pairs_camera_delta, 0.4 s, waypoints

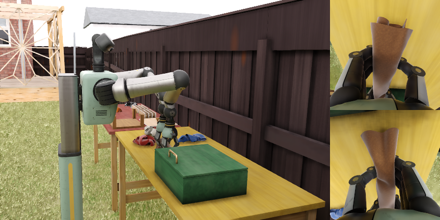R 27 242 1830, -2 98 18, -95 4 -31, 5, tips 0 -18 145, 23 4 146, 0 4 146, -23 4 147. L -12 218 1958, -3 98 18, 95 -3 32, 24, tips 0 26 144, 23 -12 145, 0 -16 146, -23 -16 146. Base. Camera 634, 1 -98 -18

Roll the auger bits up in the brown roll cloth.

R: position x=+41 y=-12 z=+12 rotation rx=+0.5 ry=-0.2 rz=-1.8 grip=-2 thumb thumb_x=+0 thumb_y=+1 thumb_z=-1 index index_x=+0 index_y=-1 index_z=-1 middle middle_x=+0 middle_y=-1 middle_z=-1 ring ring_x=+0 ring_y=-1 ring_z=+0 | L: position x=+40 y=-12 z=+11 rotation rx=+0.8 ry=+0.3 rz=-1.7 grip=-15 thumb thumb_x=+0 thumb_y=-14 thumb_z=-4 index index_x=+0 index_y=+4 index_z=-1 middle middle_x=+0 middle_y=+8 middle_z=-3 ring ring_x=+0 ring_y=+7 ring_z=-2 | base forward=+0 left=+0 turn_left=+0.0
